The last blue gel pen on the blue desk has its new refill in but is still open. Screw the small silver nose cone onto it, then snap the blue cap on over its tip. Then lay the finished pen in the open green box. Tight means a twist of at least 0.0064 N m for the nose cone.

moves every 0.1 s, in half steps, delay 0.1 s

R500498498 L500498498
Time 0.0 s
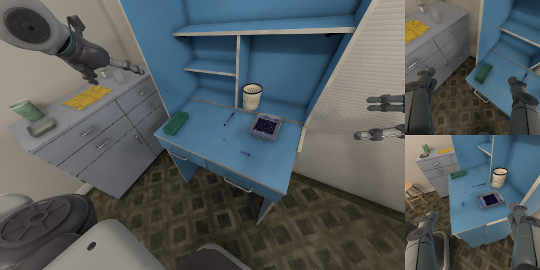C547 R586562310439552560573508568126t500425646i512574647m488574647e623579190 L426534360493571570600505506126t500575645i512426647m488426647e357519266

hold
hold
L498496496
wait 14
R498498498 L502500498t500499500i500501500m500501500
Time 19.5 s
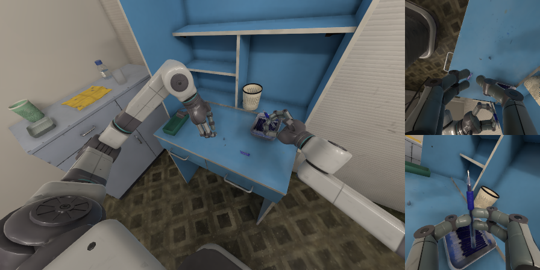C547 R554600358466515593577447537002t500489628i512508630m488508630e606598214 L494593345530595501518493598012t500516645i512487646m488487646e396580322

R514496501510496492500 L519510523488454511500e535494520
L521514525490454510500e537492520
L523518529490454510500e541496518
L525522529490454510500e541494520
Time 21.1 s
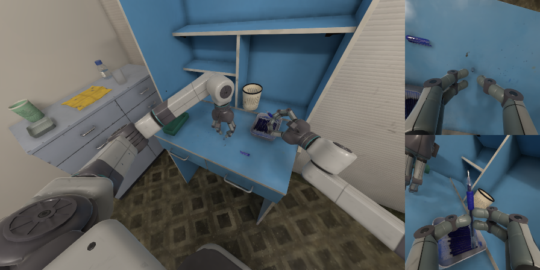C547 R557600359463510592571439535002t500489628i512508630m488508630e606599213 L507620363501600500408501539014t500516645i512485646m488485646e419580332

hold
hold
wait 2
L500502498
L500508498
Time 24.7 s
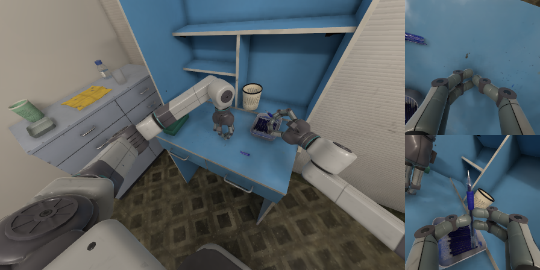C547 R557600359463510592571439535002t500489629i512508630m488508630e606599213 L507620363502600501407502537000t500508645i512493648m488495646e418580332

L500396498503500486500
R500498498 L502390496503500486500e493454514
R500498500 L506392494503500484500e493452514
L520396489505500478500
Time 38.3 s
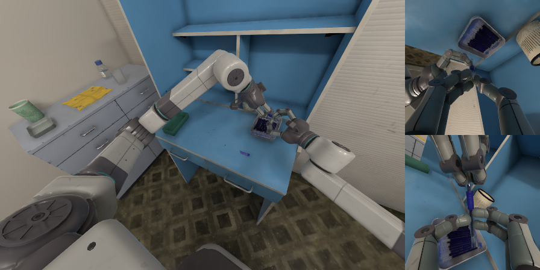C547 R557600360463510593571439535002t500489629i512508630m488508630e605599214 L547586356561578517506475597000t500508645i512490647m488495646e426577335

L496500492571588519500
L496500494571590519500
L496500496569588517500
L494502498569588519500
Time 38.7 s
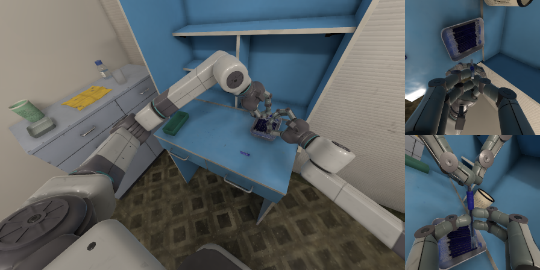C547 R557600360463510593571439535002t500489629i512508630m488508630e605599214 L547587355561578517564439546000t500508645i512490647m488495646e424573336

L496500498569588519500
L496500498569588517500
L494500500569588517500
L494500502571590519500
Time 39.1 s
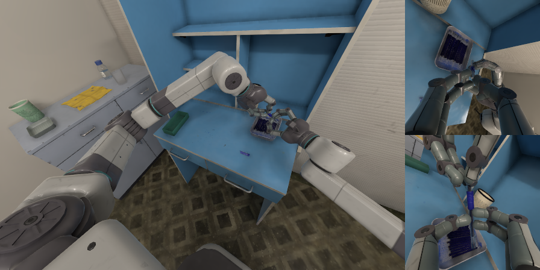C547 R557600360463510593571439535002t500489629i512508630m488508630e605599214 L546587355561578517577447464000t500508645i512490647m488495646e421570336

L496500502569588519500
L498498504571590519500
L498496504571590517500
L498496504571590517500
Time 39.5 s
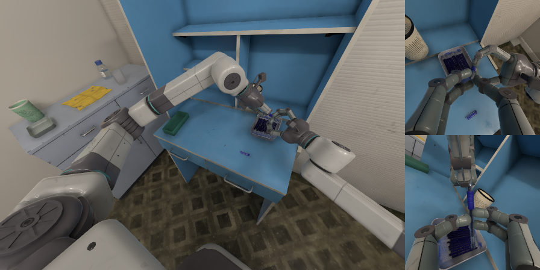C547 R557600360463510593571439535002t500489629i512508630m488508630e605599214 L545588356560578517535493407000t500508645i512490647m488495646e420567337

L500496504569588519500
L502494504569588519500
L504494502571590517500
L504492500569588517500
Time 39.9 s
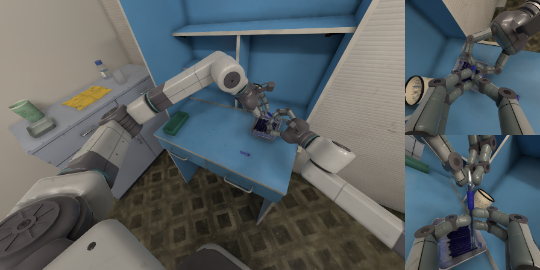C547 R557600360463510593572439535002t500489629i512508630m488508630e605599214 L545588357560578517469543415000t500508645i512490647m488495646e419564337

L502494500557572516500
L502494500543554512500
L502494498524530505500
hold
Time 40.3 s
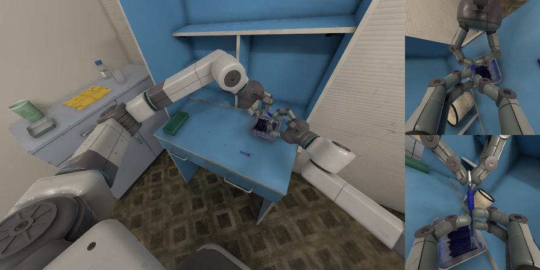C547 R557600360463510592572439535002t500489629i512508630m488508630e605599214 L546587358560578517432562461000t500508645i512491647m488495646e419562337

hold
L500498498
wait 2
Lt500499499i500503499
Lt500501500i500501500
Li500499500m500499500
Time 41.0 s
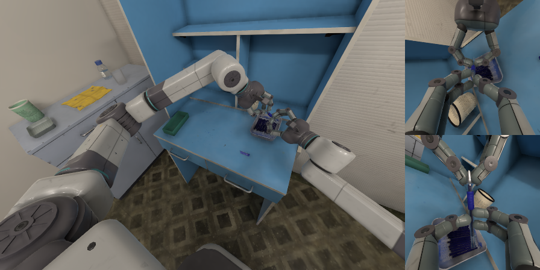C547 R557600360463510592571439535002t500489629i512508630m488508630e605599214 L546587358561578517431562463000t500509645i512491647m488495646e419562337

Lt500501500i500498500m500498500
Lt500502500i500497500m500497500
Lt500503500i500497500m500496500
Lt500506500i500496500m500493501
Lt500504500i500498500
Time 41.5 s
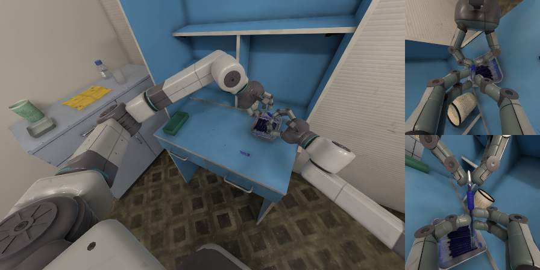C547 R557600360463510592571439535002t500489629i512508630m488508630e605599214 L546587358561578517431562463006t500512646i512487647m488492645e419563337

Lm500495501
hold
hold
hold
L500496496490488498500
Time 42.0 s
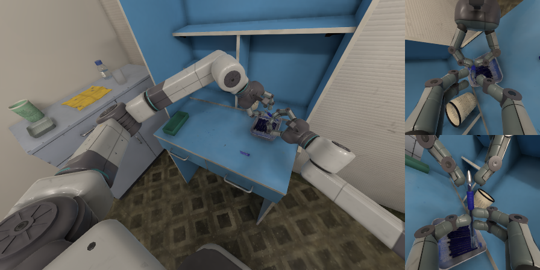C547 R557600360463510592571439535002t500489629i512508630m488508630e605599214 L546587358561578517431562463012t500515646i512486647m488486647e419563337

L498498496474466495500
L498500496456444490500
L498500494441426485500
L498498494433414481500e502508500
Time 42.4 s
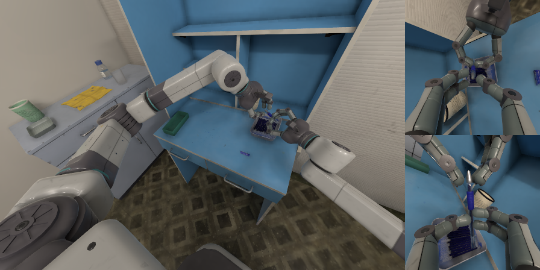C547 R557600360463510592571439535002t500489629i512508630m488508630e605599214 L546587357560578517452552430012t500515646i512486647m488486647e419564337

L498498492431410481500
L498498492431412481500
L500498490429410481500
L502498490431412483500
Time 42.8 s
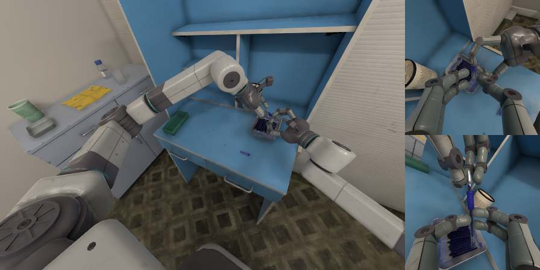C548 R559602358461510592571439537002t500489629i512508630m488508630e611601213 L547590354560578518511515402012t500515646i512486647m488486647e422567332

L504496492432412481500
L504496494430410479500
L504494494430410479500
L502496494430410481500
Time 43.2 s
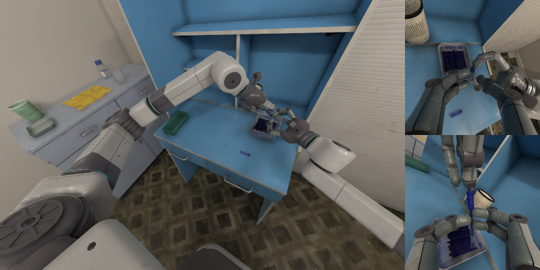C548 R558606360461510592571439537002t500489629i512508630m488508630e610605215 L547593355560578518567462436012t500515646i512486647m488486647e422574333

L504492496434412481500
L506494498432412479500
L504494498432412479500
L502494500430410481500
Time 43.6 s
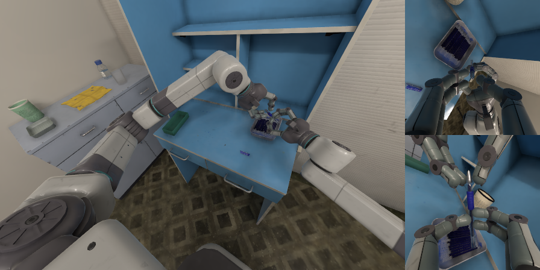C548 R558606360461510592571439537002t500489629i512508630m488508630e610605215 L548593354561577518576437516012t500515646i512486647m488486647e424578333

L504492500430410481500
L504492502432412479500
L502494502432412479500
L500496502432410481500
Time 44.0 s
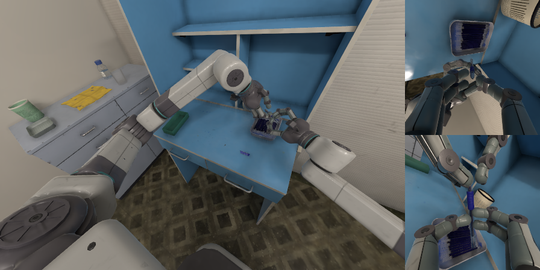C548 R558606360461510592571439537002t500489629i512508630m488508630e610605215 L549592355561577518530457585012t500515646i512486647m488486647e427581332

L498496504432410481500
L500496504432410479500
L498498502430412479500e512516494
L496498502430412479500
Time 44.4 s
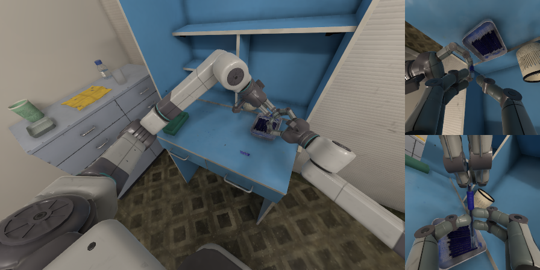C548 R558606360461510592571439537002t500489629i512508630m488508630e610605215 L549592356560577519463506593012t500515646i512486647m488486647e429586331

L496496502430410479500
L496500500438418483500
L498500500452436487500
L498498498468460491500
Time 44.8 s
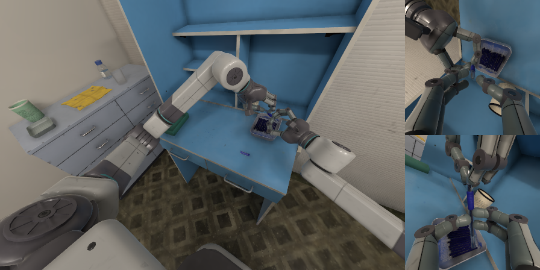C547 R557600360463510592571439535002t500489629i512508630m488508630e605599214 L547586358561578517423551539012t500515646i512486647m488486647e429584332

L498496498486482497500
hold
L500498498
hold
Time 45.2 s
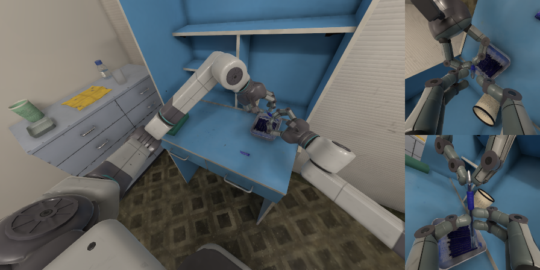C547 R556600360463510592571439535002t500489629i512508630m488508630e605599214 L547586358560578517420558517012t500515646i512486647m488486647e430585332

hold
Lt500497500i500504500m500503500
Lt500494500i500506500m500505500
Li500506500m500505500
Lt500494500i500506500m500505500
Lt500499500i500501499m500505500
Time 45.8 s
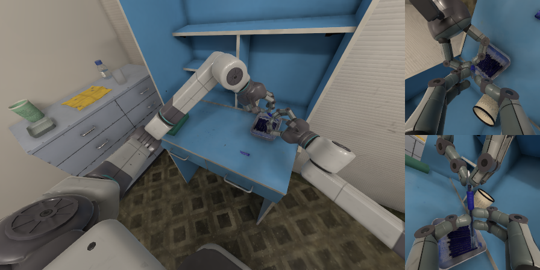C547 R557600360463510592571439535002t500489629i512508630m488508630e605599214 L547586358560578517420558517004t500511646i512490647m488490647e430585332

Lt500498499i500503499m500501500
Lt500495497i500506497m500502498
hold
Lt500495498
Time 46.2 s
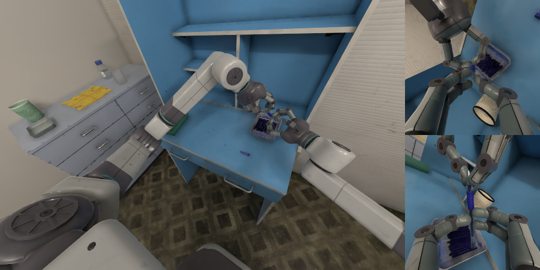C547 R556600360463510592571439535002t500489629i512508630m488508630e605599214 L547586358560578517420558517000t500509646i512491647m488493646e430585332

L500496498502504500500t500496499i500506498
L500496496518522503500t500497499
L502496496536544508500t500498499m500500501
L504494494553566514500
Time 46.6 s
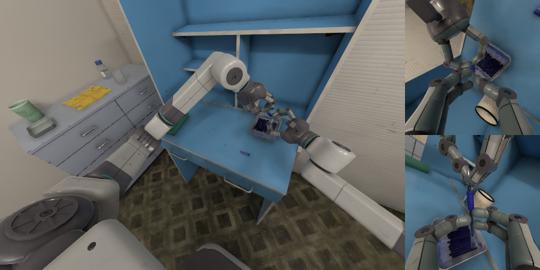C547 R556600360463510592571439535002t500489629i512508630m488508630e605599214 L547586358561578517421556526000t500508645i512491647m488495645e429585332

L504494494563582517500
L502496494567586519500i500505498
L502496492571590519500
L502496492571590517500
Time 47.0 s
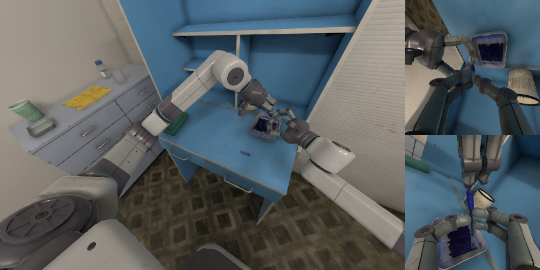C547 R556600360463510592571439535002t500489629i512508630m488508630e605599214 L547586357561578517449522583000t500509645i512491647m488494646e428580334

L500498492571590517500
L498498492569588519500t500496499i500506498
L498498492569586519500
L498500494569588517500
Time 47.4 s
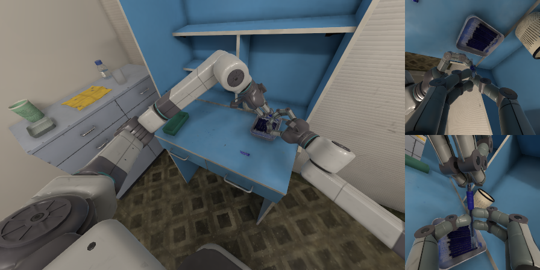C547 R556600360463510593571439535002t500489629i512508630m488508630e605599214 L548586355561578517522463590000t500508645i512491647m488494646e425574335

L496500494569590517500
L496500496569588517500
L496500498571588517500
L496500498571588519500
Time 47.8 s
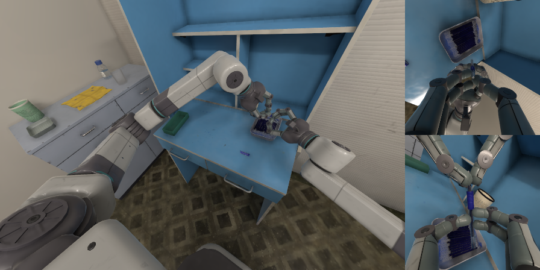C547 R557600360463510593571439535002t500489629i512508630m488508630e605599214 L547587355561578516569438538000t500508645i512491647m488494646e423572336

L494500498569588519500
L494500500571590519500
L496500502569588517500
L496498502571590517500
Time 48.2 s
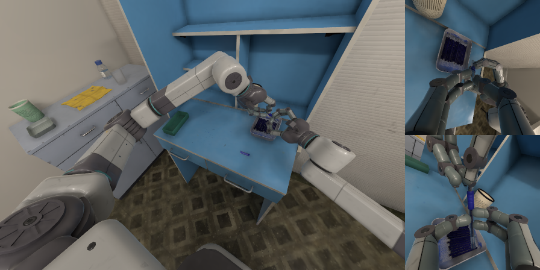C547 R557600360463510593572439535002t500489629i512508630m488508630e605599214 L546588355560578517572456446000t500508645i512491647m488494646e420568336

L498498504571590517500
L498496504571590519500
L498496502569586519500
L500494502569588517500
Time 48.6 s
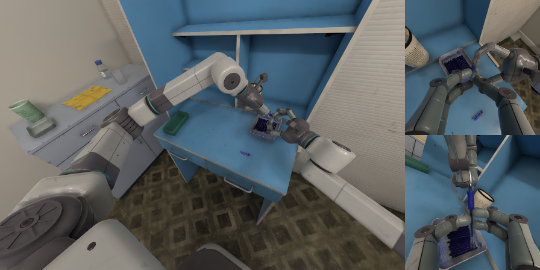C547 R557600360463510593572440535002t500489629i512508630m488508630e605599214 L545588356560578517527500404000t500508645i512491647m488494646e419566337

L502494502571590519500
L504494502569588519500
L504494502567586517500
L502494500557574514500
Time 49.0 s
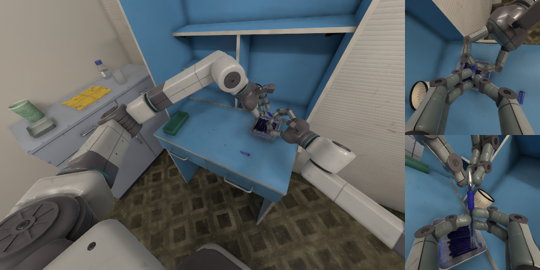C547 R557600360463510592572439535002t500489629i512508630m488508630e605599214 L546587357560578517461547421000t500508646i512491647m488494646e419563337

L502494498540552510500
L502494498524528507500i500506498
hold
L500498496500502500500
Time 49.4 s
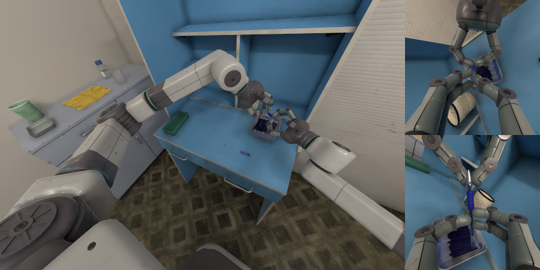C547 R556600360463510592571439535002t500489629i512508630m488508630e605599214 L546587358560578518431562462000t500508645i512492647m488494646e420562337

Li500504499
hold
Li500504498
Lt500500499i500502498m500498500
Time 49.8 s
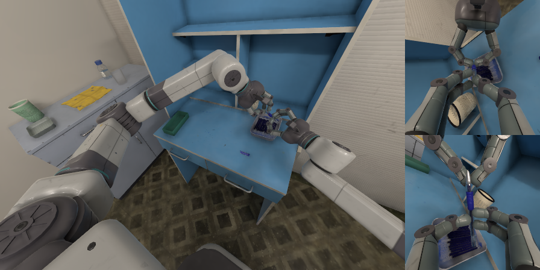C547 R557600360463510592571439535002t500489629i512508630m488508630e605599214 L546587358561578517431562462000t500507645i512492647m488494646e419562337

Lt500505500i500497499m500494501
Lt500508500i500494499m500492500
Lt500507501i500494500m500493501
hold
Lt500502500i500498500
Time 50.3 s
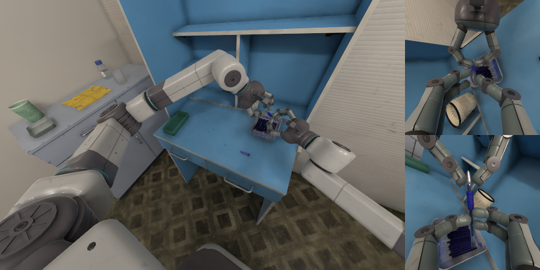C547 R557600360463510592571439535002t500489629i512508630m488508630e605599214 L546587357561578517431562462010t500514645i512487646m488488646e419562337

Lm500499500
L500496498498496500500
L498498498486480497500
L498498496470460491500
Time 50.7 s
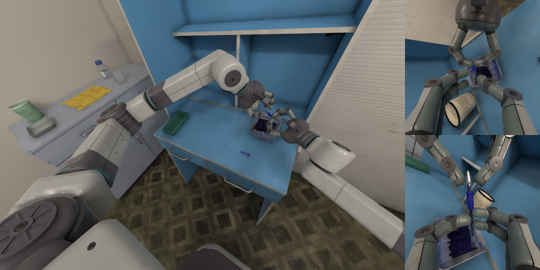C547 R557600360463510592571439535002t500489629i512508630m488508630e605599214 L546587358560578517433561459013t500516645i512485646m488486647e420562337

L498500496455444488500
L498500494445430486500
L498498494441424485500e504504500
L498498492439422483500
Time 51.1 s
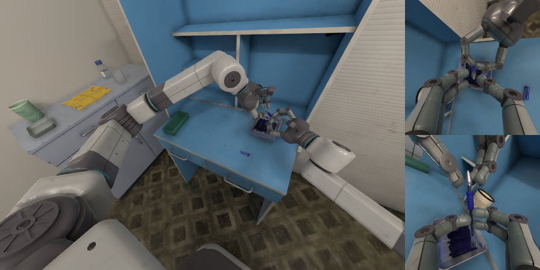C547 R557600360463510592571439535002t500489629i512508630m488508630e605599214 L546588357560578517474539412013t500516645i512485646m488486647e419564337

L498498492439422483500
L500500492441426485500
L502496494451438488500
L502496494464454492500
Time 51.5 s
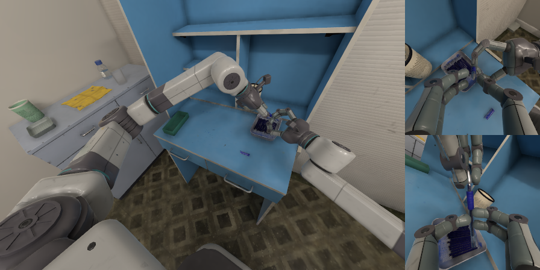C547 R557600360463510592571439535002t500489629i512508630m488508630e605599214 L545588356561578517524502403013t500516645i512485646m488486647e419565337

L500496496480474495500
hold
hold
hold
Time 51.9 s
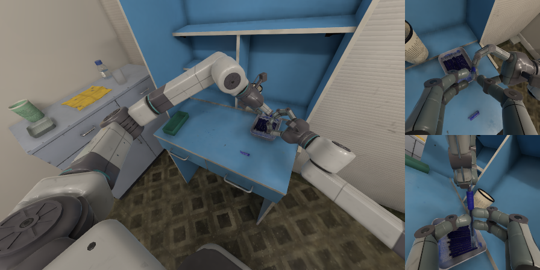C547 R557600360463510592571439535002t500489629i512508630m488508630e605599214 L545588356560578517540489409013t500516645i512485646m488486647e420566337

L498498496t500495500i500505500m500505500
hold
Lt500495500i500505500m500505500
L500498498t500495500i500505500m500506500
Lt500495500i500505500m500506500
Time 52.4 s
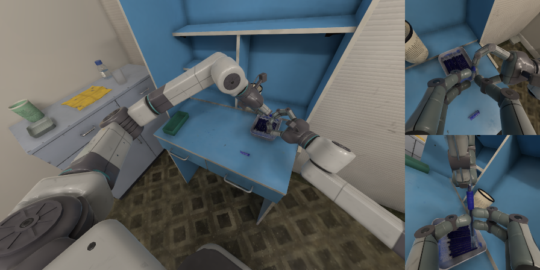C547 R557600360463510592571439535002t500489629i512508630m488508630e605599214 L545588355560578517540489409004t500511646i512490647m488490647e419566337

Lt500499499i500501499m500501499
Lt500496498i500503498m500502498
Lt500495497i500505497m500502498
hold
Lt500495498
Lm500501500
hold
L500496498502502500500
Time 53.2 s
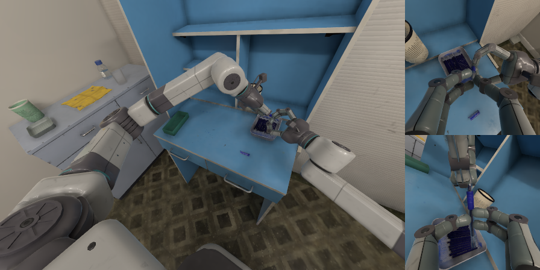C547 R557600360463510593571439535002t500489629i512508630m488508630e605599214 L545588355560578517539489409000t500509645i512491646m488496645e419566337

L500496498510512502500
L498496498520526505500
L498496500530540509500
L500496502538548510500
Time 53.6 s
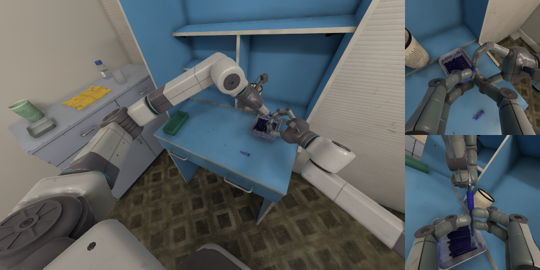C547 R556600360463510592571439535002t500489629i512508630m488508630e605599214 L545588356561578517530497405000t500508645i512491646m488496645e419566337

L500496502540550510500
L500496500540550510500
L500496500542554510500
L502494500540552510500
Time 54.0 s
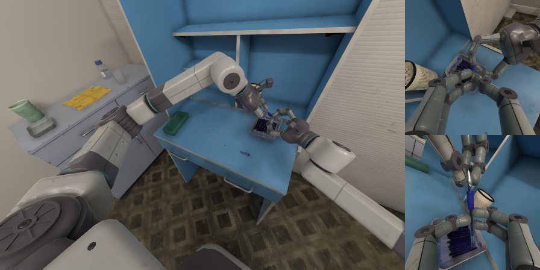C547 R557600360463510593571439535002t500489629i512508630m488508630e605599214 L545588356560578517492527404000t500508645i512491646m488496645e419565337

L502494500540552510500
L502496498540552510500t500498499
L502496500540552510500t500499500i500504499m500499501
Ri500487492 L502494500540550510500
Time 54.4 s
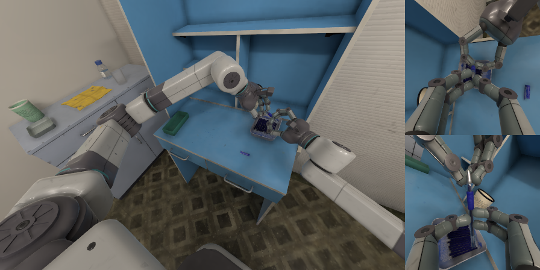C547 R557600360463510592571439535002t500489629i512508630m488508630e605599214 L545588357561578517455551427000t500508645i512491646m488496645e419563337

L502494498532542509500
L502496498524530507500
L500498498514516503500
L500498496
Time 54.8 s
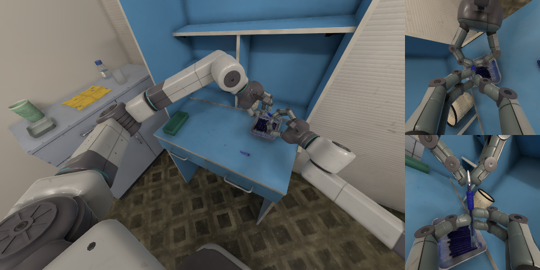C547 R557600360463510592571439535002t500489629i512508630m488508630e605599214 L546587357561578517432562461000t500509645i512491647m488495646e419562337

hold
hold
Lt500501501i500502500m500497501
Lt500516506i500485505m500481506
Lt500537507i500471506m500458507
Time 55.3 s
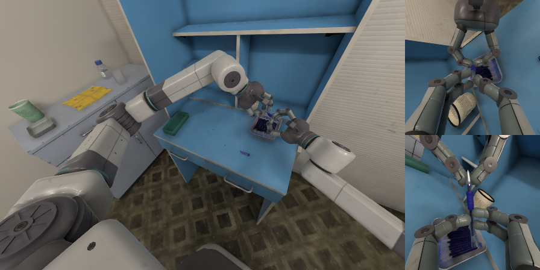C547 R557600360463510592571439535002t500489629i512508630m488508630e605599214 L546587357561578517431562462000t500509646i512490647m488495646e419562337

Lt500552501i500447501m500441500
Lt500542497i500459498m500458497
Lt500529494i500474496m500474495
Lt500516496i500481495m500485496
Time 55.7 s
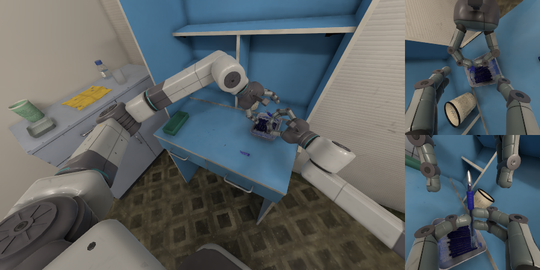C547 R557600360463510592571439535002t500489629i512508630m488508630e605599214 L546587357561578517431562462098t500558651i512445652m488441651e419562337

Lt500510497m500490497
Lt500506498m500495498
L496490496t500496499i500504499m500504499
L488480495500500502500t500489499i500511499m500511499
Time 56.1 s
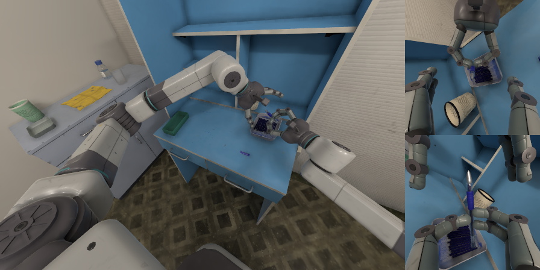C547 R557600360463510592571439535002t500489629i512508630m488508630e605599214 L546587357561578517431562462126t500575646i512427647m488427647e419562337

L478468493498500502500t500489499i500510499m500510499
L470460489498498502500t500490499i500510499m500510499
R502498494496500502500 L467462485496494506500t500492500i500511500m500511500
R503500488486502507500 L469474479490490510500t500494500i500512500m500512500
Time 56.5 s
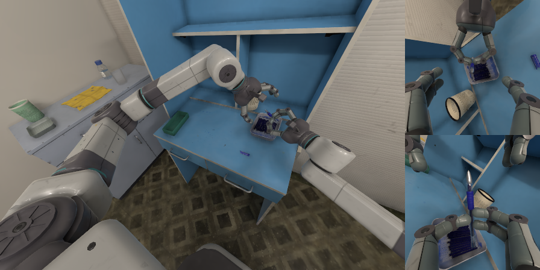C547 R556600360463510592571439535002t500489629i512508630m488508630e605599214 L541582356560578517431561461106t500562645i512440647m488439647e416560337

R507500482476504511500 L475490475487488515500t500494500i500512500m500512500
R509502476471504515500 L481502475487486517500t500494500i500512496m500512497
R513504473467504517500 L487510475489486517500t500493500i500512491m500512491
R513506473463504518500e546394510 L489514476489486517500t500492500i500513485m500513486
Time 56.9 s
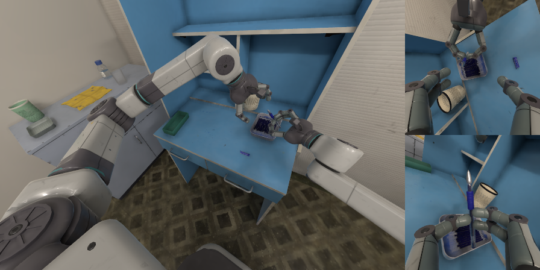C547 R558601357464521591577451542002t500489629i512508630m488508630e613589214 L536580352550585515429550450082t500554646i512455646m488454646e416557338

R511504473463504518500 L489516476489484517500t500491497i500511488m500512488
R511504473465504516500 L489522476489484517500t500490493i500510493m500511493
R511506472463502518500 L489528476489484517500t500491490i500510498m500510497
R513504473463504518500 L489530478489484517500t500489487i500506500m500506499
